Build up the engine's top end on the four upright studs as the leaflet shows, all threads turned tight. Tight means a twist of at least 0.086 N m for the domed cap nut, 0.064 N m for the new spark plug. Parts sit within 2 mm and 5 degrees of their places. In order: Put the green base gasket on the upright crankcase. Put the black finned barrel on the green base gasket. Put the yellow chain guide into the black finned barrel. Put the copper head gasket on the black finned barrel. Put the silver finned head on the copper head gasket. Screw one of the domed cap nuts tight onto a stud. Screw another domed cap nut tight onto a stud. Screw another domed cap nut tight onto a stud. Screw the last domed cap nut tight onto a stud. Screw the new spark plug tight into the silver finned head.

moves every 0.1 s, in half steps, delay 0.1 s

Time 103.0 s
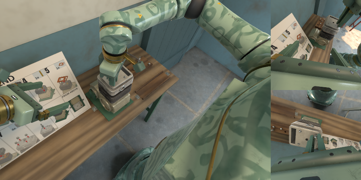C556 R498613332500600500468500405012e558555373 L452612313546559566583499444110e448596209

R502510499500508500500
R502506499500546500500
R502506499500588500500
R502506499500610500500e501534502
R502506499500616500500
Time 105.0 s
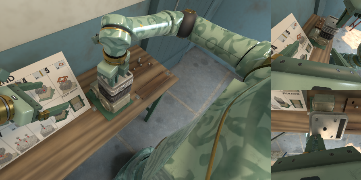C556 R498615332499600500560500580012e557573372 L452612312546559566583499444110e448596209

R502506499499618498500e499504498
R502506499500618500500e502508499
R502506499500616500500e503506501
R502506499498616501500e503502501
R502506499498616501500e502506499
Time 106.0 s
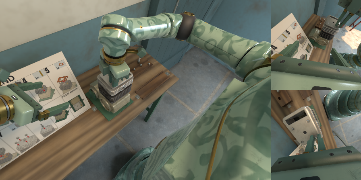C556 R498615332500600500550500413012e557575372 L452612313546559566583499444110e448596209

hold
hold
R500496500500452500511
R500498500500404500500
R502500499500382500500
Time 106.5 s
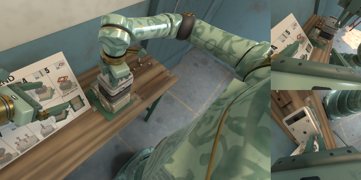C556 R498615332500600500558500419023e557574372 L452612313546559566583499444110e448596209

R502500499500380500500
R502498499500380500500
R502498499500380500500
R502498499500382500500
R502500499500382500500
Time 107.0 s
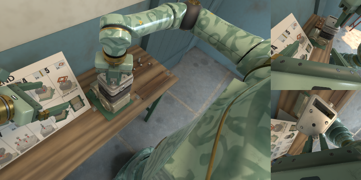C556 R498615332500600500599500513023e558564374 L452612313546559566583499444110e448596209

R500500500500382500500
R500498500500380500500e500478500
R500498500500380500500
R503500501500380500500
R502498499500380500500
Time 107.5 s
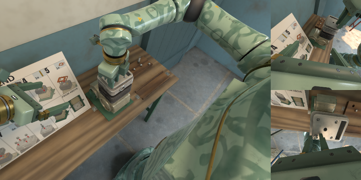C556 R498615332500600500534500594023e557557374 L452612313546559566583499444110e448596209

R500498500500380500500
R500500500500382500500
R502500499500382500500
R502498499500380500500
R502498499500380500500
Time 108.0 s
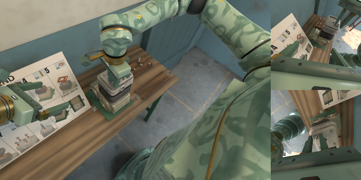C556 R498615332500600500433499574023e557550373 L452612313546559566583499444110e448596209

R500498500500380500500
R500500500500380500500e498490497
R501498502500380500500
R501498502500382500500
R502498499500380500500
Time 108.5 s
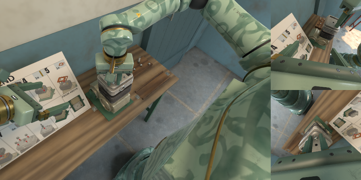C556 R498615332499600500403499474023e557546372 L452612313546559566583499444110e448596209

R502500499500390500500
R502500499502430499500
R500498500500472500500
hold
hold
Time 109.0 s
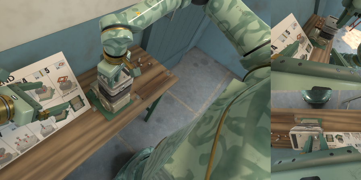C556 R498614332500600500448500415023e557542371 L452612313546559566583499444110e448596209

R502500499502550499484
R502500499502598499500
R503500501500618500500
R503500501498620501500
R503500501500620500500
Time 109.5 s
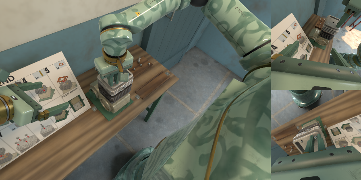C556 R498614332500600500411500455012e557544371 L452612312546559566583499444110e448596209

R503500501500620500500e501524506
R503500501500620500500
R503500501500620500500
R503500501500620500500
R503500501500620500500
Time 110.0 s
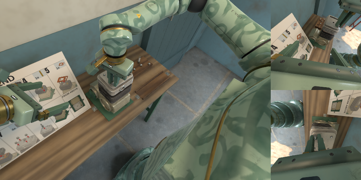C556 R498614332500600500419500558012e557549373 L452612312546559566583499444110e448596209

R503500501500620500500
R503500501500620500500
R502500499500620500500
R502500499500620500500e502532503
R502500499500620500500
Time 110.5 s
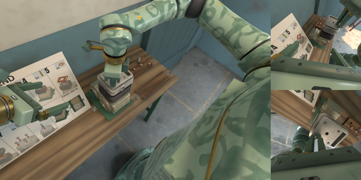C556 R498615332500600500515500599012e558555373 L452612312546559566583499444110e448596209

R503500501500620500500
R503500501500620500500
R502500499500618500500
R502500499500620500500
R502500499500620500500
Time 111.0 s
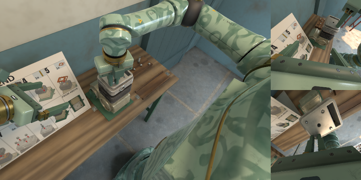C556 R498615332500600500595500532012e558563374 L452612312546559566583499444110e448596209

R502500499500620500500
R502500499500618500500e500540496
R502500499499618503500
R502500499499612503500
R502500499498572501500
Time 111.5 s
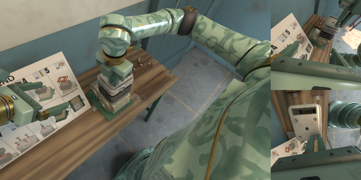C556 R498615332500600500573500432012e557572373 L452612313546559566583499444110e448596209

R502500499499528498500
hold
hold
R502502499500450500511
R502502499500402500500
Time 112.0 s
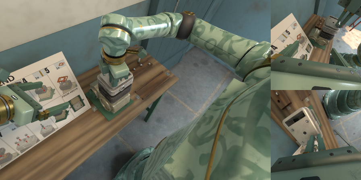C556 R498615332500600500547500412012e557574372 L452612313546559566583499444110e448596209

R501502502500382500500
R500498500500380500500
R500498500500380500500
R502498499500382500500
R502498499500382500500
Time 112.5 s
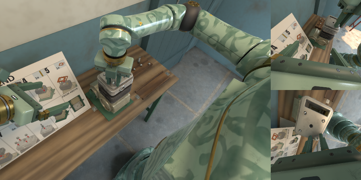C556 R498615332500600500600500492023e558566373 L452612313546559566583499444110e448596209

R502498499500380500500e501476502
R500498500500380500500
R500500500500380500500
R500498500500380500500
R502498499500380500500
